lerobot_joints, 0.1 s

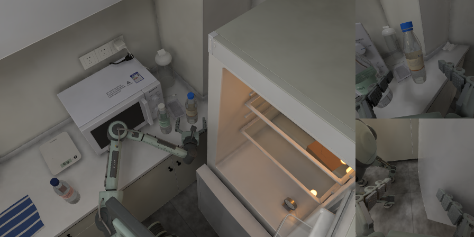R joints 1 15 18 94 66 -104 105, 445 -220 517, 8 78 -62, 95 -25 -20, 116. L joints 117 51 -132 112 -154 96 -63, 649 427 882, 63 75 -20, 77 -64 0, 116. Torso joints 216. Camera 187 -225 2070, 29 49 -83, 79 -60 -8
{"right_j1.pos": 0.8, "right_j2.pos": 14.8, "right_j3.pos": 17.8, "right_j4.pos": 93.5, "right_j5.pos": 66.3, "right_j6.pos": -103.8, "right_j7.pos": 104.7, "right_grip.pos": 100, "left_j1.pos": 117.4, "left_j2.pos": 50.8, "left_j3.pos": -131.9, "left_j4.pos": 111.6, "left_j5.pos": -154.5, "left_j6.pos": 96.4, "left_j7.pos": -63.5, "left_grip.pos": 100, "t1.pos": 215.8}

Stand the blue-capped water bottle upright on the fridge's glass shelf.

{"right_j1.pos": 0.8, "right_j2.pos": 14.8, "right_j3.pos": 17.8, "right_j4.pos": 93.5, "right_j5.pos": 66.3, "right_j6.pos": -103.8, "right_j7.pos": 104.7, "right_grip.pos": 100, "left_j1.pos": 117.3, "left_j2.pos": 50.9, "left_j3.pos": -132.0, "left_j4.pos": 111.2, "left_j5.pos": -154.6, "left_j6.pos": 96.0, "left_j7.pos": -63.6, "left_grip.pos": 78, "t1.pos": 215.8}
